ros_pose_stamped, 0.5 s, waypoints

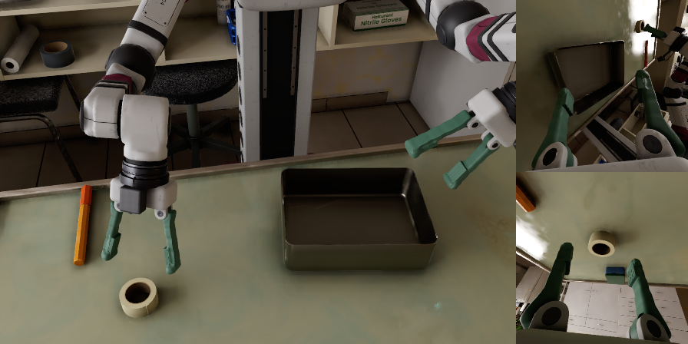R 609 -356 74, 41 -18 -89, 42 91 0, 88. L 598 95 180, -3 -70 -72, 3 -72 70, 100. Camera 1105 -262 672, -73 13 -67, 18 98 -1
right_pose: {position: {x: 0.6086, y: -0.3557, z: 0.0741}, orientation: {x: 0.208, y: 0.950, z: -0.048, w: 0.227}}
right_gripper: {position: 0.0880}
left_pose: {position: {x: 0.5984, y: 0.0950, z: 0.1797}, orientation: {x: 0.927, y: 0.008, z: -0.020, w: 0.375}}
left_gripper: {position: 0.1000}

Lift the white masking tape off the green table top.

right_pose: {position: {x: 0.6322, y: -0.3667, z: 0.0215}, orientation: {x: 0.208, y: 0.950, z: -0.048, w: 0.227}}
left_pose: {position: {x: 0.5985, y: 0.0950, z: 0.1796}, orientation: {x: 0.927, y: 0.008, z: -0.020, w: 0.375}}
